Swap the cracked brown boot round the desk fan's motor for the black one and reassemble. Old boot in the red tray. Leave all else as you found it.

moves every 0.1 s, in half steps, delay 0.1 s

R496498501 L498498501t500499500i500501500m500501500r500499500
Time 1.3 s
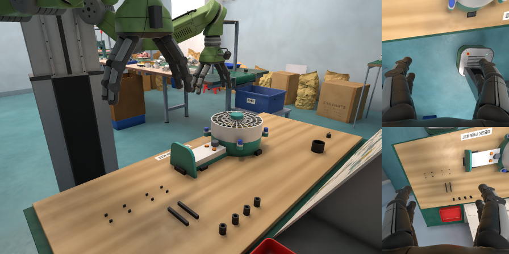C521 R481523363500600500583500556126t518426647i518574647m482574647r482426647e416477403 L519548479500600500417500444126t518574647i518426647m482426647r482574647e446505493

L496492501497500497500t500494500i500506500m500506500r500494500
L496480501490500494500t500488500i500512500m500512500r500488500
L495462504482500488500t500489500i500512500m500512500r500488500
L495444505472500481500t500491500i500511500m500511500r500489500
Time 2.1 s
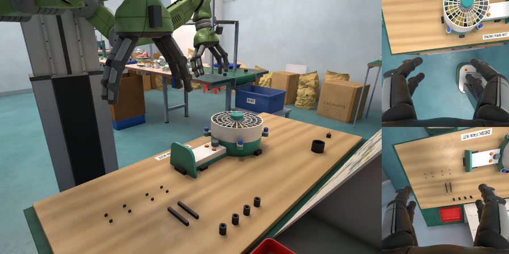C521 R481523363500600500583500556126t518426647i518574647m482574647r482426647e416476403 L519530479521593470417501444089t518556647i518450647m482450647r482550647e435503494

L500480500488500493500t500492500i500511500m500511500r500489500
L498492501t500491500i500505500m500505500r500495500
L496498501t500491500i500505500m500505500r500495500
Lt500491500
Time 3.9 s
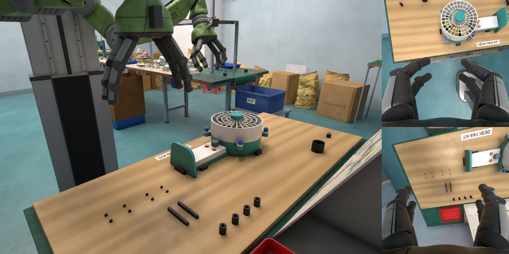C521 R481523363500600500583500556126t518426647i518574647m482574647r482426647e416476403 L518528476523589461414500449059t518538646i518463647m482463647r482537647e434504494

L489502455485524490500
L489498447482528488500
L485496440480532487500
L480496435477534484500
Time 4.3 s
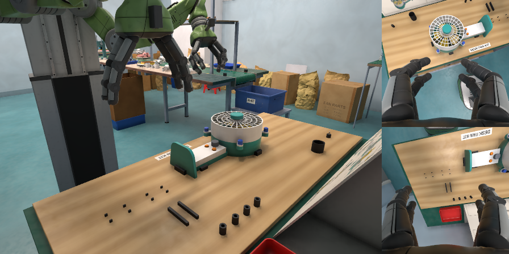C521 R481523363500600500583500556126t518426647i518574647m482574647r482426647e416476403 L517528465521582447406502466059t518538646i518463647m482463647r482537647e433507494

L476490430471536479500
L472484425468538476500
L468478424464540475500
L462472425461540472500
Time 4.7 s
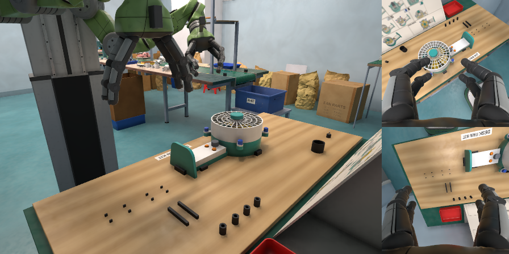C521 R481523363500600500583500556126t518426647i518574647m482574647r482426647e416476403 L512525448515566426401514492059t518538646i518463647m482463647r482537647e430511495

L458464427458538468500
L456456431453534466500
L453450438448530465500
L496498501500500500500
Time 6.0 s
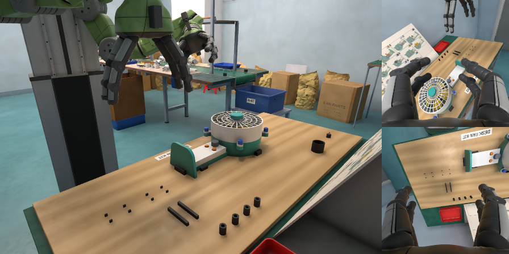C521 R481523363500600500583500556126t518426647i518574647m482574647r482426647e416476403 L504516432507538408407535508059t518538646i518462647m482462647r482538647e427514495

L517464481479492500500
L523454477473490499500
L529442477469488500500
L535434478465486502500
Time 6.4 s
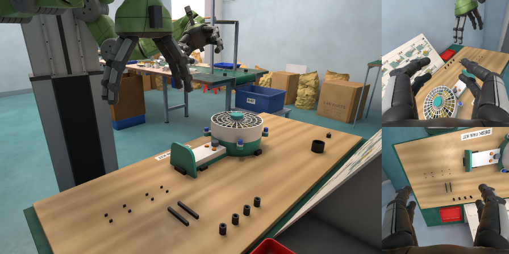C521 R481523363500600500583500556126t518426647i518574647m482574647r482426647e416476403 L510507428512522403407535497059t518538646i518462647m482462647r482538647e429515496

L543428482461484503500e513502501
L553424487457480504500e513500501
L559420494454476505500e513504501
L566422504452472507500e515506500
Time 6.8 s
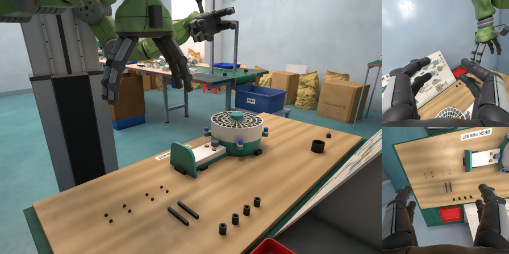C521 R481523363500600500583500556126t518426647i518574647m482574647r482426647e416476403 L521490424524494403408529475059t518538646i518462647m482462647r482538647e433516495

L571426515453468509500e515504500
L578434526452466514500
L583446537453464517500
L585460544456462521500
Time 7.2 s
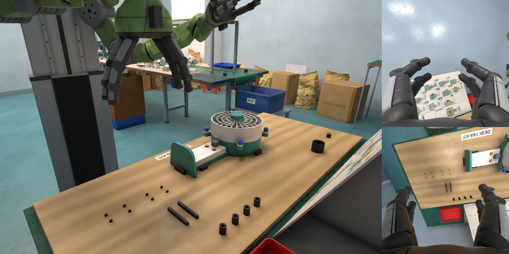C521 R481523363500600500583500556126t518426647i518574647m482574647r482426647e416476403 L539474428547465419415507448059t518538646i518462647m482462647r482538647e437517495

L584478549459462524500
L584496553460460528500
L580512554463460531500
L573528552468464534500
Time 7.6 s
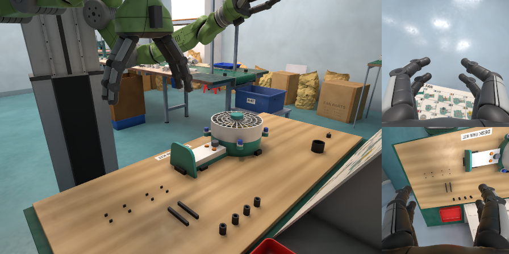C521 R481523363500600500583500556126t518426647i518574647m482574647r482426647e416476403 L559471440573456448434474429059t518538646i518462647m482462647r482538647e442519494

L564544549471466537500
L554554543475466538500e516496491
L546562537478470540500e518498491
L535568529482474538500e518500491
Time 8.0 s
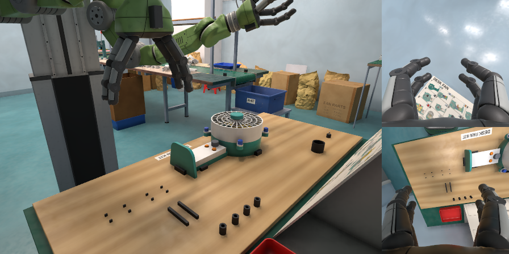C521 R481523363500600500583500556126t518426647i518574647m482574647r482426647e416476403 L574482450593471476463444425059t518538646i518462647m482462647r482538647e446518492

L525570522486478537500e516498489
L515568517487480535500e512498490
L508562512488484532500e512498490
L502554508492488529500e510500493
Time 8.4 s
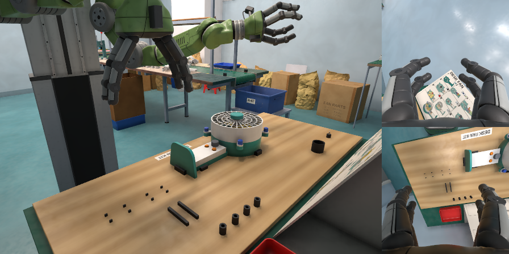C521 R481523363500600500583500556126t518426647i518574647m482574647r482426647e416476403 L579498455600495494492430429059t518538646i518462647m482462647r482538647e448518490

L499542504494490523500e510498493
L498532501495492518500e509498493
L496522501497494513500e507498494
L496512501e503500497
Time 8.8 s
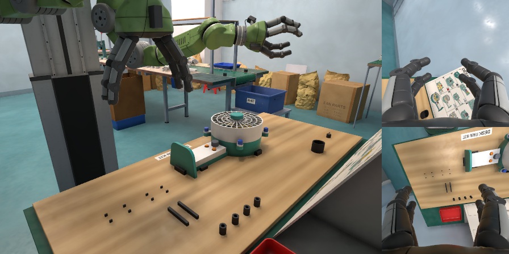C521 R481523363500600500583500556126t518426647i518574647m482574647r482426647e416476403 L580507456599511500508426433059t518538646i518462647m482462647r482538647e450518489

L496502501499500502500e502500499
Le502500499
hold
hold
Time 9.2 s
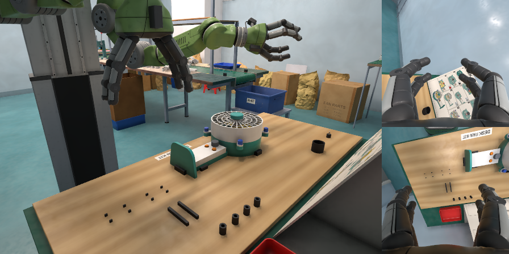C521 R481523363500600500583500556126t518426647i518574647m482574647r482426647e416476403 L580509456599513501510426433059t518538646i518462647m482462647r482538647e450518489

hold
L496500499i500501500m500501500r500499500
Rt500506500i500494500m500494500r500506500 L490508494498498507500t500495500i500505500m500505500r500495500
Rt500512500i500489500m500489500r500511500 L484516486494498516500
Rt500511500i500489500m500489500r500511500 L476522480492498523500t500495500i500505500m500505500r500495500
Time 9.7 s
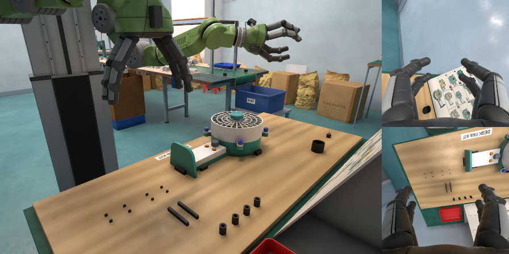C521 R481523363500600500583500556124t518430647i518570647m482570647r482430647e416476403 L579510455599517501514426434055t518535646i518465647m482465647r482535647e450517489

Rt500509499i500490499m500490499r500510499 L470526475493498527500t500495500i500505500m500505500r500495500
Rt500506500i500489500m500489500r500511500 L462532469492500531500i500505500m500505500r500495500
Rt500505500i500489500m500489500r500511500 L455538465491500534500t500495500i500505500m500505500r500495500
Rt500505500i500488500m500488500r500512500 L445540459494502537500t500496500i500505500m500505500r500495500
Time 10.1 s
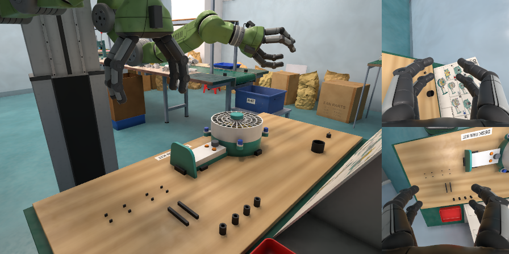C521 R481523363500600500583500556097t518442647i518556647m482556647r482444647e416476403 L572518449593537500530426439044t518530646i518470647m482470647r482530647e450515488

Rt500507500i500489500m500489500r500511500 L435542454493504541500t500496500i500505500m500505500r500495500
Rt500508500i500489500m500489500r500511500 L426546450492506544500t500496500i500505500m500505500r500495500
Rt500508500i500488500m500488500r500512500 L416548447494508545500t500496500i500505500m500505500r500495500
Rt500509500i500488500m500488500r500512500 L403546444495512547500t500496500i500505500m500505500r500495500
